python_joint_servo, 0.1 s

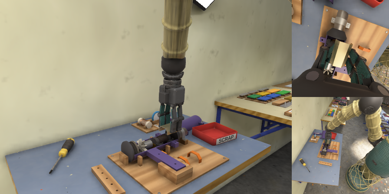R joints 139 -4 -41 119 48 -39 46, 563 -511 104, 1 -1 -100, -88 47 -1, 47. Torso joints 591. Base. Camera 344 240 411, 38 -89 -25, -92 -39 1
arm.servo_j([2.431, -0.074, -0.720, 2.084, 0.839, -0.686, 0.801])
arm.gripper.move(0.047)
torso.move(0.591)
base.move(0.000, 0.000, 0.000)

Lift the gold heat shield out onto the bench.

arm.servo_j([2.484, -0.039, -0.740, 2.176, 0.830, -0.628, 0.731])
arm.gripper.move(0.043)
base.move(0.000, 0.000, 0.001)
